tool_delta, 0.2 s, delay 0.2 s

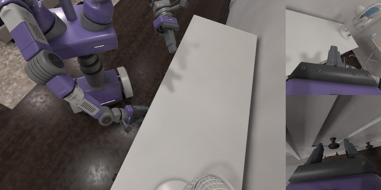R 58 731 250, 88 43 20, -26 79 -56, 66. L 145 404 415, 29 41 -87, -80 -40 -45, 0. Camera 1405, 6 89 45, 100 -6 0

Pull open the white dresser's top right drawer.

R503501505500500500460 L500500500500500500501
